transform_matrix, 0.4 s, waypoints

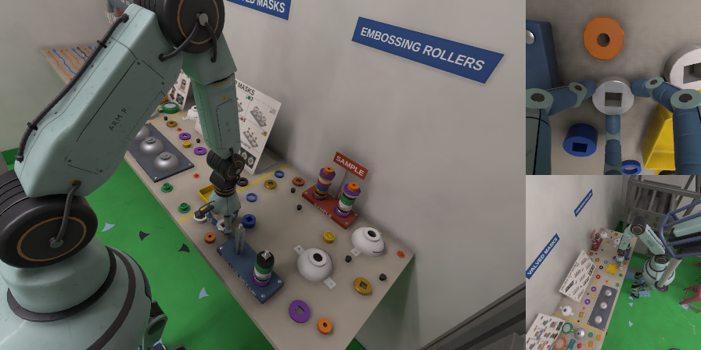R 343 21 16, 0 1 -100, 42 91 1, 42, tips 0 -30 146, 25 15 146, -24 14 146. Base. Camera 24 -400 678, 57 51 -65, 73 -67 11
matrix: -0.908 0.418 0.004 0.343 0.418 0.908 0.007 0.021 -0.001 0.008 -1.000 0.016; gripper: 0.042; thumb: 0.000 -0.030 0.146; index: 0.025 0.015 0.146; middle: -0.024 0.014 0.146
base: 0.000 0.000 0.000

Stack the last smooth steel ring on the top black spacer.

matrix: -0.908 0.418 0.004 0.342 0.418 0.908 0.007 0.021 -0.001 0.008 -1.000 0.059; gripper: 0.026; thumb: 0.000 -0.016 0.141; index: 0.010 0.006 0.139; middle: -0.008 0.005 0.139
